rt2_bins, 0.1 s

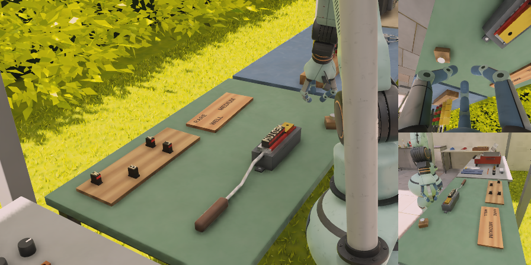R 242 -407 138, 18 -26 -95, 98 12 16, 30, tips 0 -24 147, 19 11 146, -20 12 146. Base. Camera -230 879 745, 52 -71 -48, -82 -56 -5

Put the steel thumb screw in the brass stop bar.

0 122 116 124 128 136 148 194 128 128 128 128 128 128 128 128 128 128 128 128
